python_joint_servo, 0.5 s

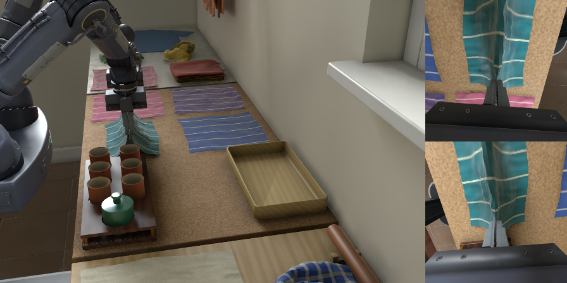R joints -18 55 26 99 -49 54 -15, 397 57 79, 0 0 -100, 100 -2 0, 2. L joints 10 29 7 117 -38 39 -65, 400 238 79, 0 0 -100, -100 3 0, 2. Torso joints 524. Base. Camera 399 -1222 676, 17 88 -45, 98 -19 -1
right.servo_j([-0.313, 0.964, 0.458, 1.726, -0.851, 0.947, -0.253])
right.gripper.move(0.002)
left.servo_j([0.166, 0.503, 0.115, 2.042, -0.667, 0.685, -1.126])
left.gripper.move(0.002)
torso.move(0.524)
base.move(0.000, 0.000, 0.000)

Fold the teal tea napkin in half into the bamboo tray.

right.servo_j([-0.314, 0.895, 0.504, 1.694, -0.787, 1.049, -0.317])
right.gripper.move(0.000)
left.servo_j([0.169, 0.404, 0.161, 2.019, -0.584, 0.802, -1.176])
left.gripper.move(0.000)
